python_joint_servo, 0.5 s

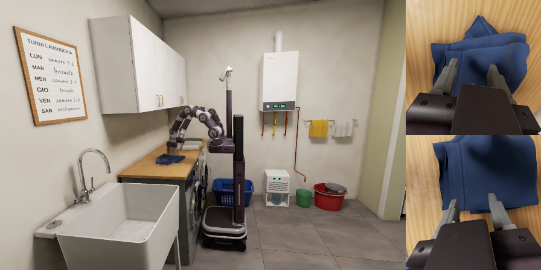R joints -1 23 43 83 62 37 -141, 486 -60 973, 16 53 -83, 99 -7 14, 54. L joints -14 35 19 91 -13 28 112, 507 100 968, 15 7 -99, 99 -7 15, 57. Torso joints 773. Base. Camera -83 1735 1484, 16 -97 -19, -99 -15 -3
right.servo_j([-0.025, 0.405, 0.748, 1.455, 1.091, 0.640, -2.453])
right.gripper.move(0.054)
left.servo_j([-0.249, 0.614, 0.329, 1.592, -0.232, 0.484, 1.953])
left.gripper.move(0.057)
torso.move(0.773)
base.move(0.000, 0.000, 0.000)

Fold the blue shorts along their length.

right.servo_j([-0.046, 0.251, 0.929, 1.573, 1.246, 0.578, -2.628])
left.servo_j([-0.285, 0.521, 0.427, 1.746, -0.277, 0.354, 2.043])
